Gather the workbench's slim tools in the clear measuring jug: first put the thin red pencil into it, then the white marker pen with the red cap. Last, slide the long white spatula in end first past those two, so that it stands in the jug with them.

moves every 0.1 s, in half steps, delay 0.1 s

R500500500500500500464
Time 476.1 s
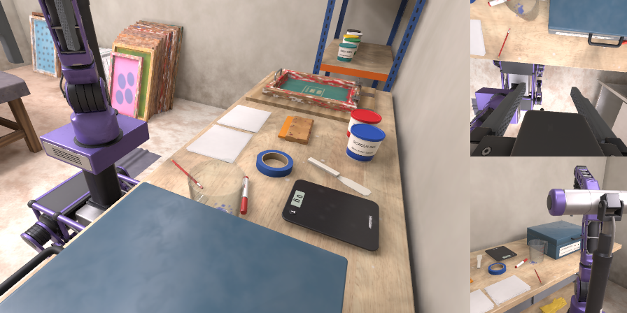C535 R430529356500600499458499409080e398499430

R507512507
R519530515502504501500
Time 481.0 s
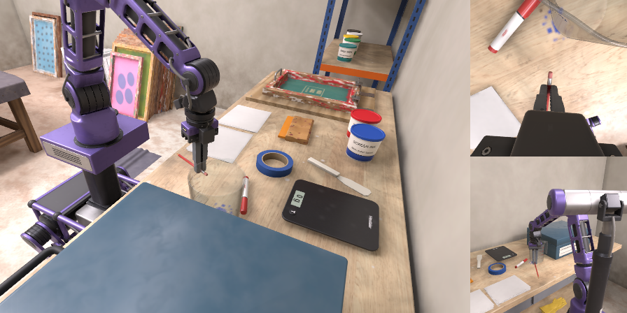C535 R483607391500600499419500441005e417504429

R520386465463514476500
R517386459462514478500
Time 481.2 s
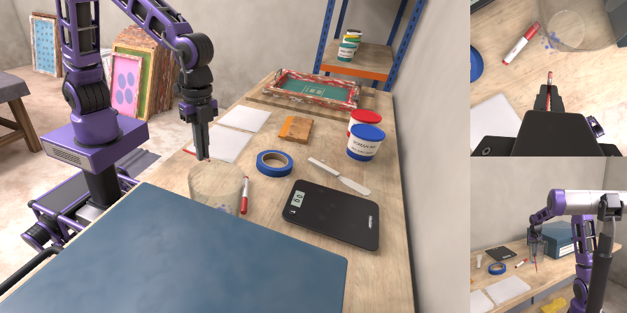C535 R486591387511598482416500446005e408498439

R517386451460514477500
R516390446459514478500
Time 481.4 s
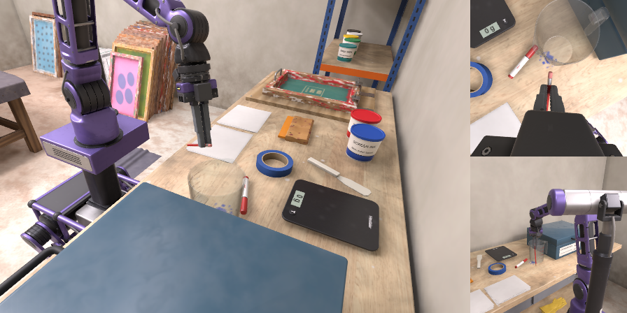C535 R487582383517594471414500450005e405497442

R518394435456514479500
R520400428456516479500
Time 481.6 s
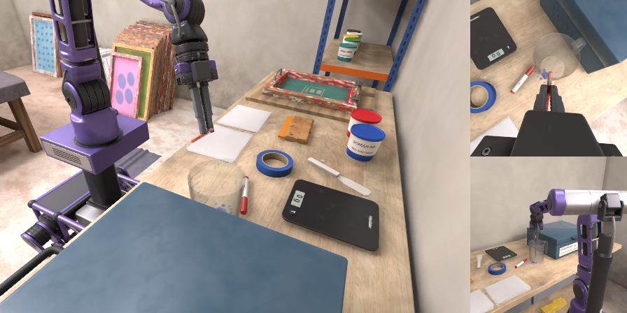C535 R489570377522587456411500454005e401496445

R525414416457516482500
R530432410458514485500
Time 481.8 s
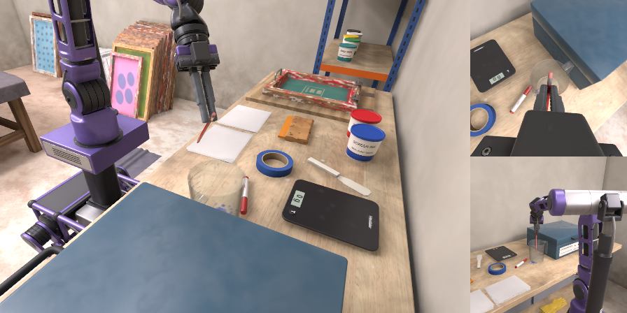C535 R491559369526577442408500460005e399496447

R530456412461510487500
R529476426467506488500
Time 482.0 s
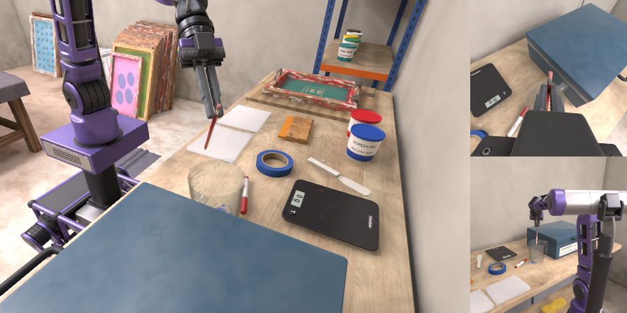C535 R495552357527564428406500465005e403497444

R522492443477504492500
R517500463484502495500
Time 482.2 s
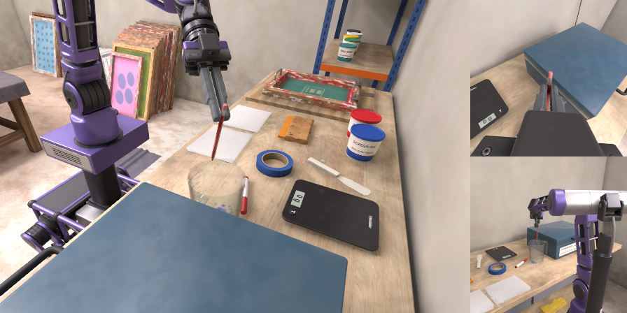C535 R498551352528557423406500466005e404497443

R506500483
hold
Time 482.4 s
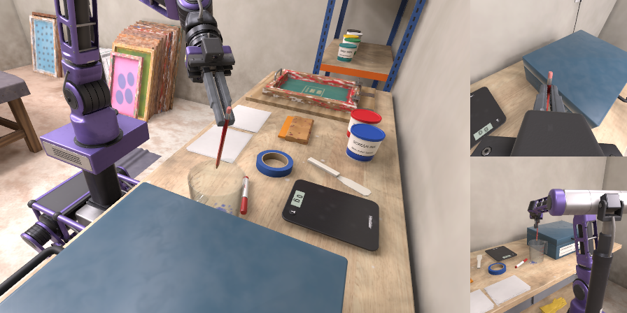C535 R499551349528553420406500467005e407498442

R500500500
hold
R500504500
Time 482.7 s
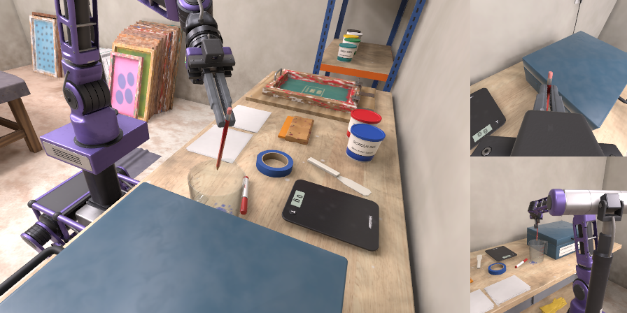C535 R499551348528553420406500467005e407498441

R500522500
R500544500
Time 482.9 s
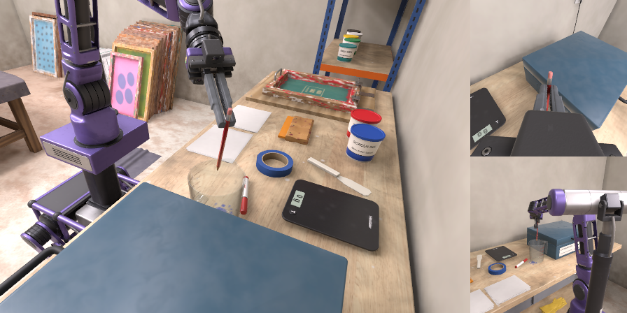C535 R499551348528553420406500467005e407498441

R502566501
R502578501
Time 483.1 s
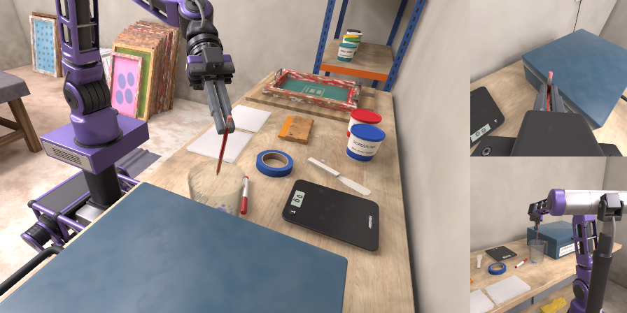C535 R499556348528553420406500467005e408498441

R501584498
R500582500e526510478
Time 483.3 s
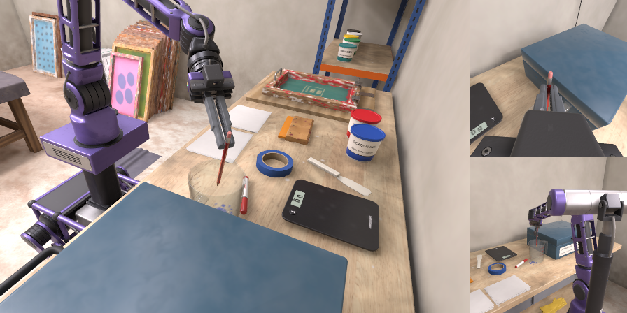C535 R500566348528553420406500467005e412500439

R499578502
R500570500
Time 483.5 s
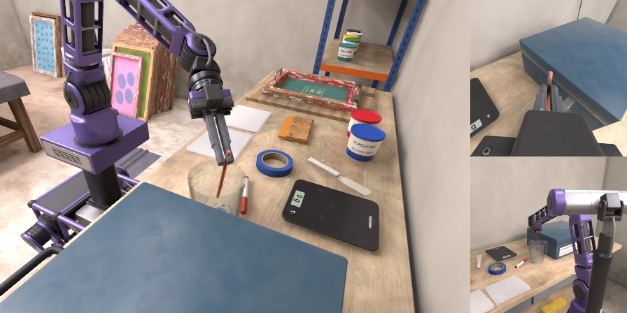C535 R500573348528553420406500467005e414500438

R502558501
R500546500
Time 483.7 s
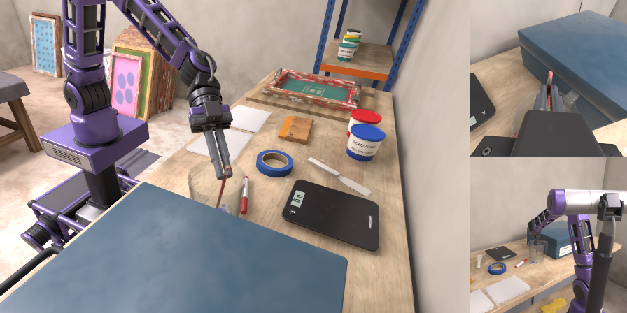C535 R500582349528553420406500467005e418502435

R497536501
R500526500
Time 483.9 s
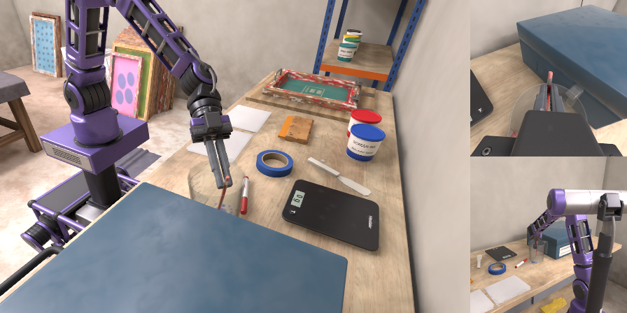C535 R500587348528553420406500467005e420503434

R500514500
hold
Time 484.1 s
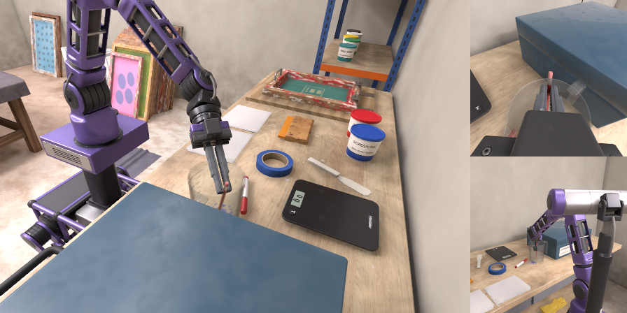C535 R500589348528553420406500467005e420503434

hold
hold
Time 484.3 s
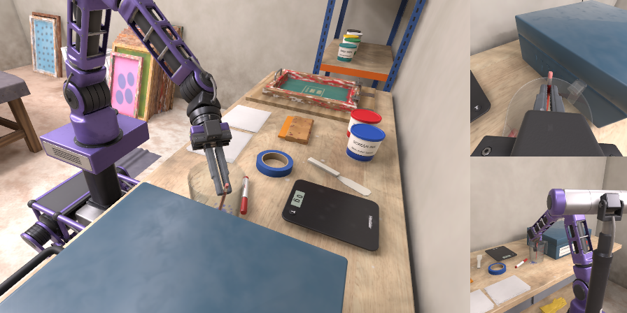C535 R500589348528553420406500467005e421503434

R500502500500502500516
hold
hold
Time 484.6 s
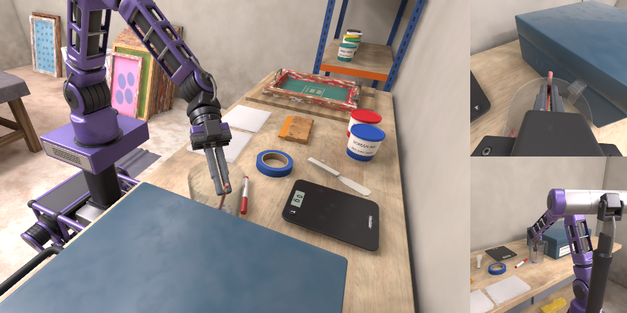C535 R500589348528553420406500467011e421503434

R500498500
hold
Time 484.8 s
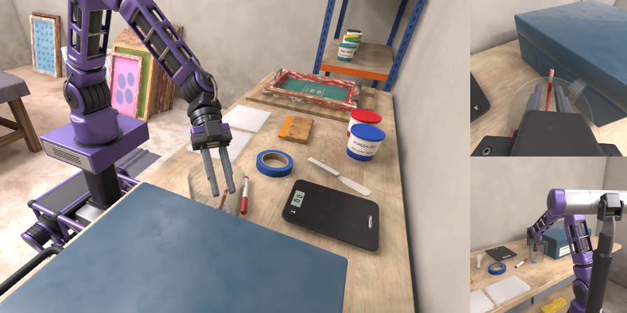C535 R500589348528553420405500467021e421503434

hold
hold
R497484508
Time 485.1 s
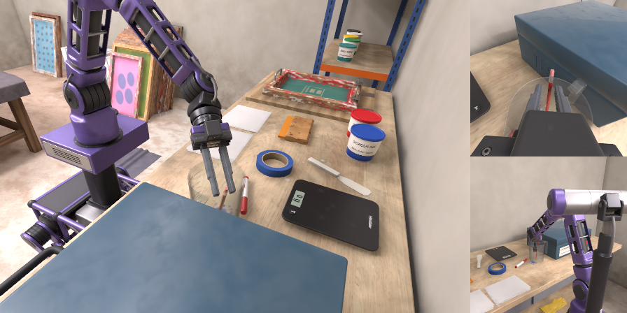C535 R500589348528553420405500467021e421503434

R494466520
R489446531
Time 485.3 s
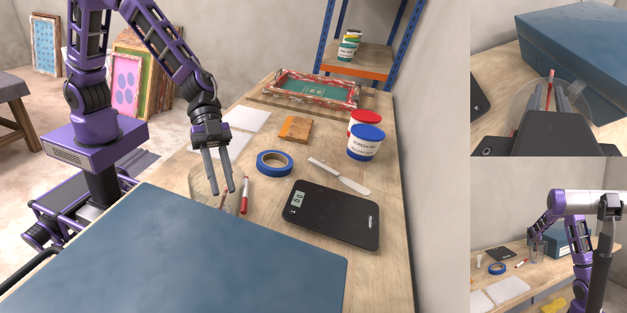C535 R500588349528553420405500467021e420503434

R490436541
R497442564506502502500
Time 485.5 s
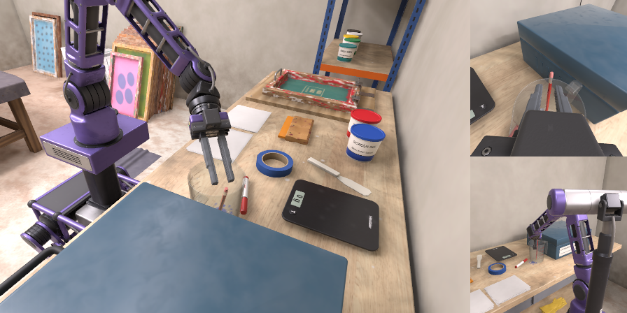C535 R499583352528553420406500467021e416501437

R509464586512504503531
R520498598514514504500
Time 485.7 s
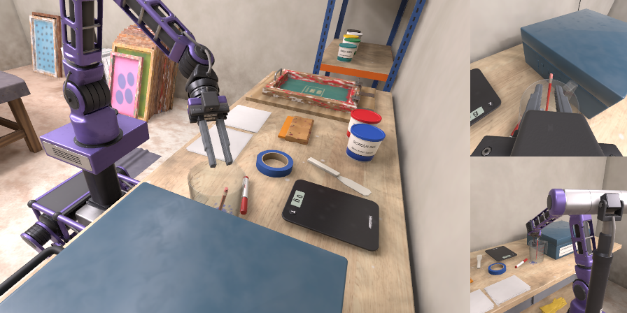C535 R498576359527554421405500468021e411499441

R529530599516524505500
R536556592516528505500
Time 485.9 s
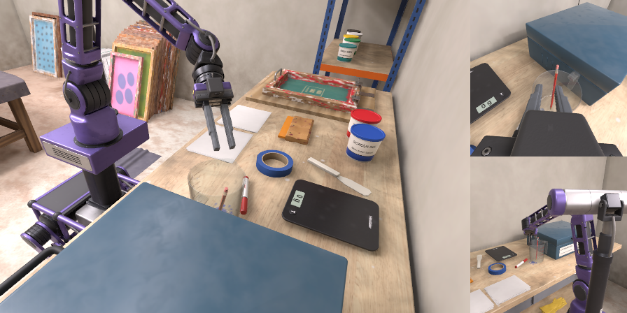C535 R500576372521560423403501474021e414499443

R536568585517528504500
R538578574517528504500
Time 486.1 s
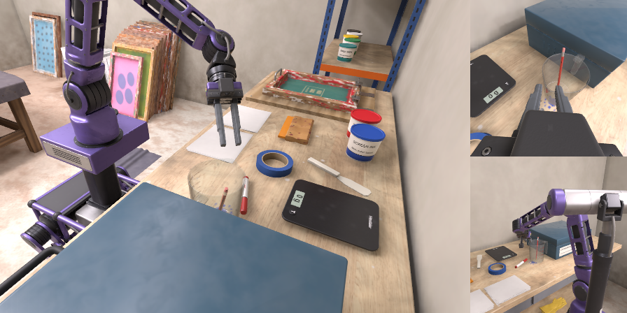C535 R503580379514564424402500482030e417500443

R537582562516526501500
R534580548513522501500
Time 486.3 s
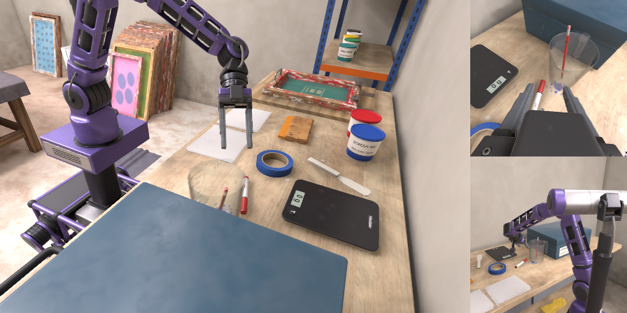C535 R507588388506569427400500492052e426504442

R525566531509518501500
R520548517506512499500
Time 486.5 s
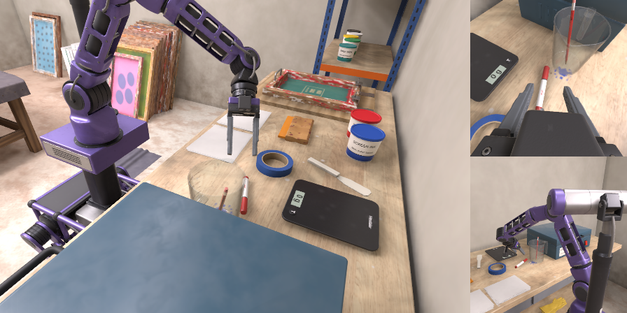C535 R511597393499572431400500501052e435509441

R512532510
R506516506
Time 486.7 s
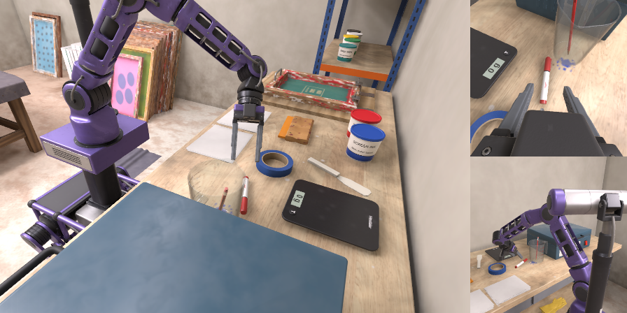C535 R513604396496574433400500506052e441513441

R502506501500500500500
hold
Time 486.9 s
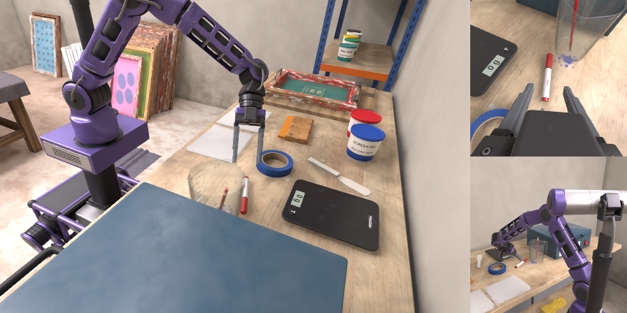C535 R514605396496574433400500506052e441513441

hold
R502520494500502500500e509510487
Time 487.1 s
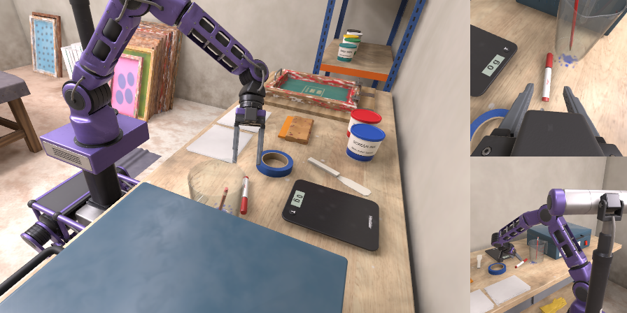C535 R514605396496574433400500506052e441513441

R503540488
R504556483500502500500
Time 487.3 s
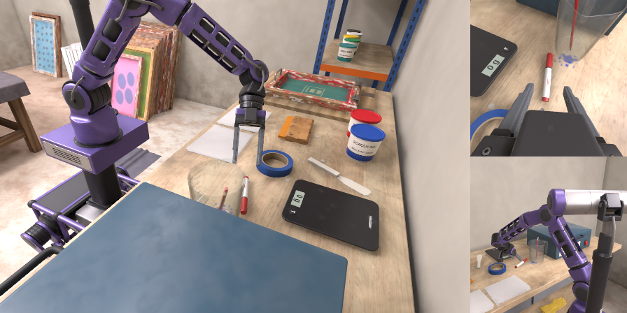C535 R514608395495574433400500507052e443516439

R501558484500502500500
R500550486
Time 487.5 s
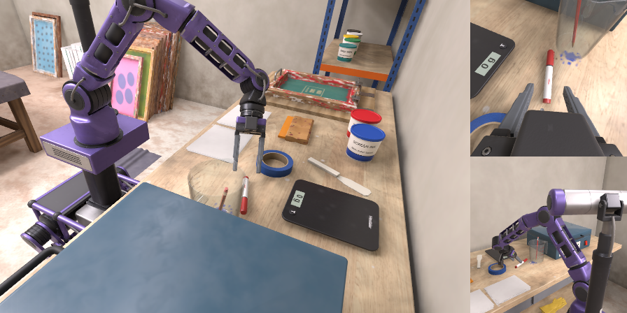C535 R514612394495574433400500508052e445517438

R499534490
R499516497
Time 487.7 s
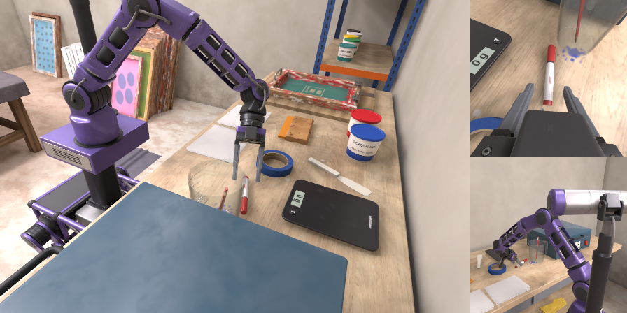C535 R514619392494574433400500509052e448520437

hold
R500500500
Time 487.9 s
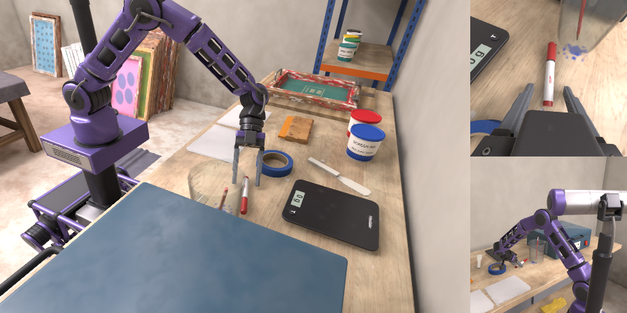C535 R514620392494574433400500509052e449520437

R500500500501500498460
R500500500501500498460
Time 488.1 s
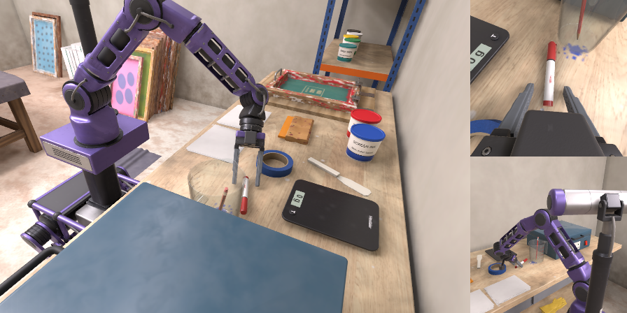C535 R514620392494574433400500508050e448520437

R500500500500500500460
R500500500500500500465
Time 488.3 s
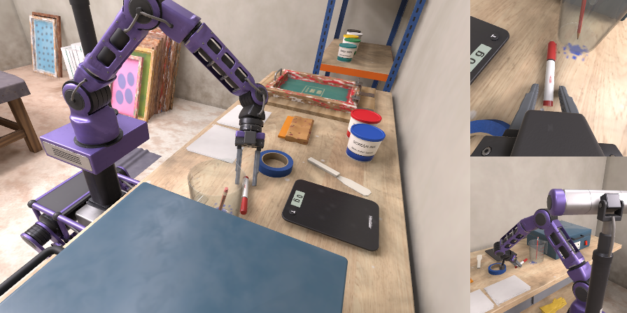C535 R514620392495574433400500508021e448520437

hold
hold
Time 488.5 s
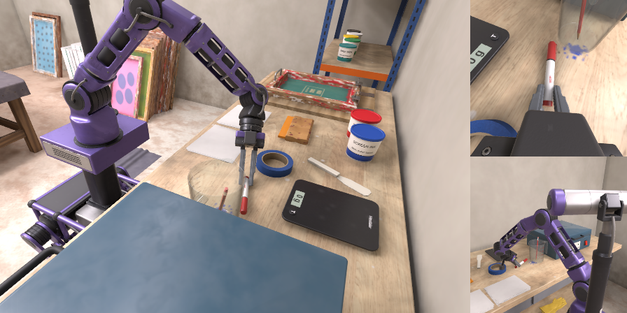C535 R514620392495575434400500508015e448520437

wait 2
R504484500507504500500
R509468504516510498500
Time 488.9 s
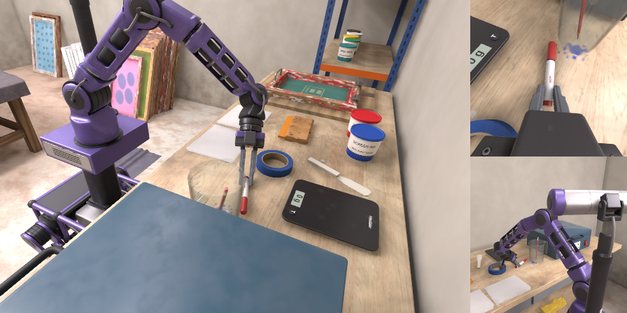C535 R514620392494575434400500509015e448520437

R517444506527516496500
R523428508535520494500
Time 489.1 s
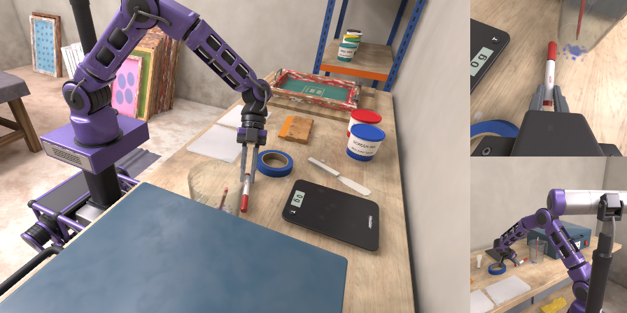C535 R515617392493578438401501512015e447519436

R526412507541524491500
R526406505545524489500
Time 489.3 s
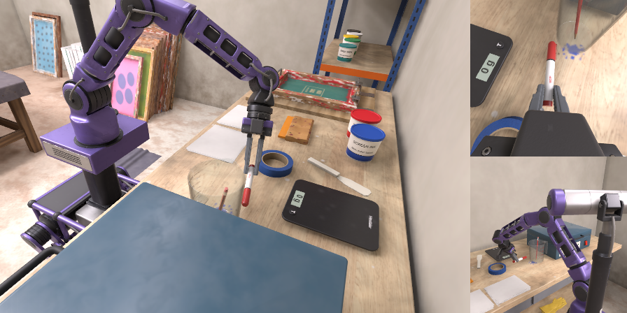C535 R517609393491585449402501519015e445518433

R523402501545526486500
R519400496546526484500
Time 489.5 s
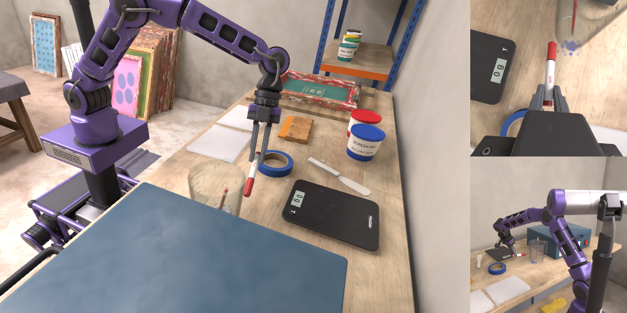C535 R520599393490593464404501528015e443518429

R514402490542526482500e488512452
R507402481542526479500
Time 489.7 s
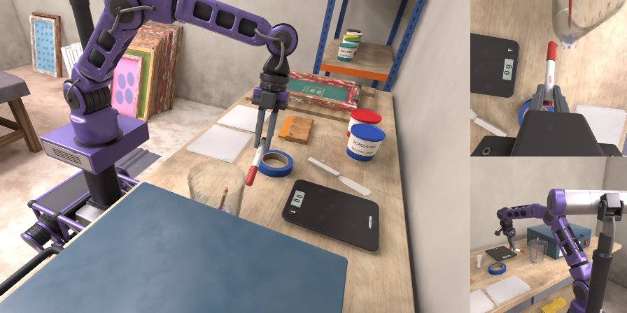C535 R522588393493598481407500537015e442518425

R500404474542526479500
R492408469541526477500
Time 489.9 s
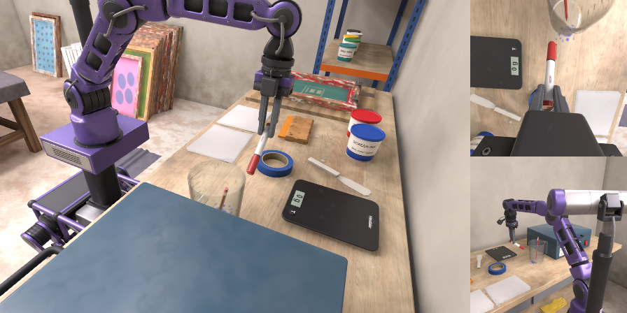C535 R523575391501600501413501548015e440520417

R479418455539526473500
R466424445537528472500
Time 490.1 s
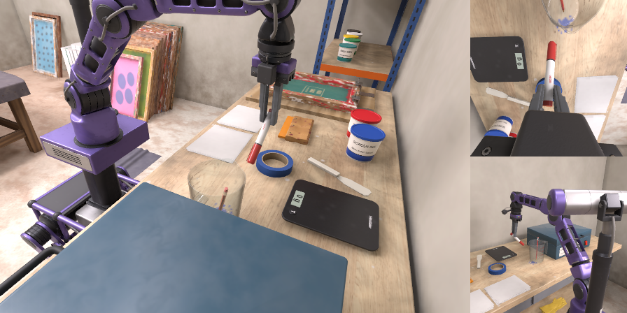C535 R522567388508599512416500555015e438521415

R456438439536526471500
R450454437533524471500
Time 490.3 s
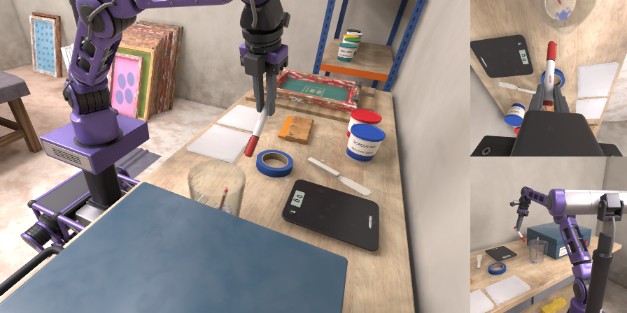C535 R517557381523593527424500565015e429519407

R448468440529522473500
R454482449522520476500
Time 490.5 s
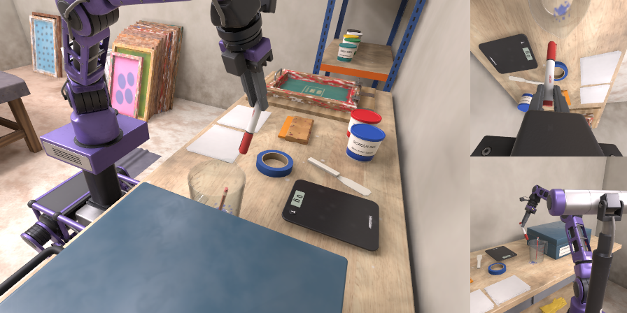C535 R512553374536587535430500571015e421517404

R464490460515516484500
R474494474509510489500
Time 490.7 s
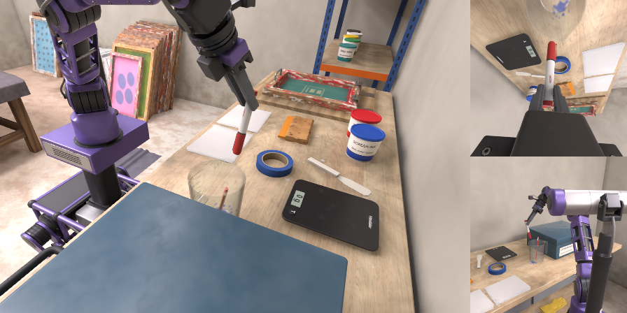C535 R507551369545580539435500576015e415516402

R488500485
R496500495501500498500
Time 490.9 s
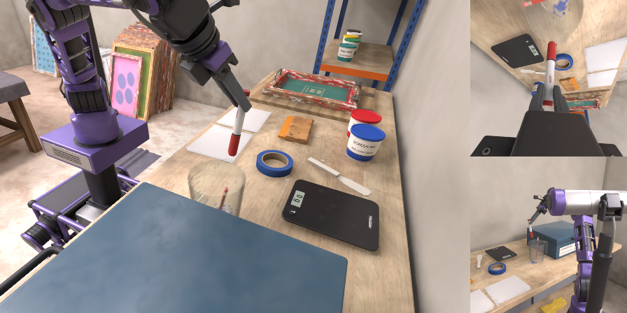C535 R505551366549578540437500578015e413515402

hold
hold
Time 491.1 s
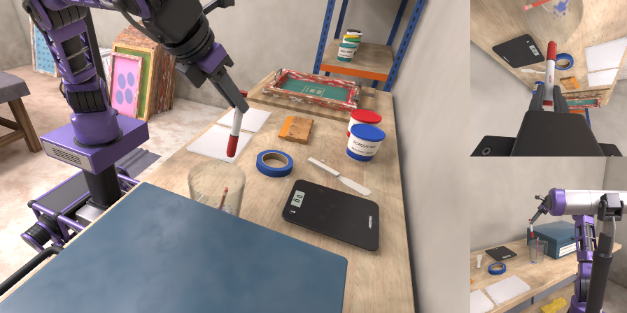C535 R505551366549578540437500578015e413515402

R497520498
R495544497e484498495
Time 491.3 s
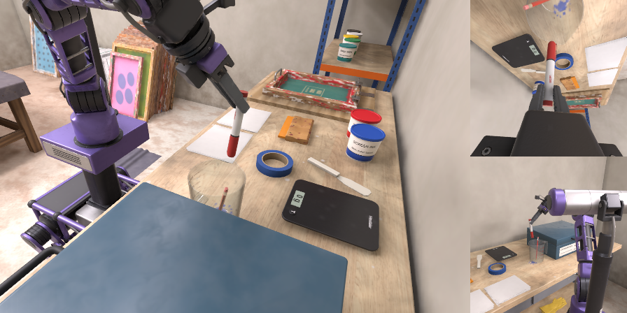C535 R505551366549578540437500577015e412515402

R492562495
R492572495
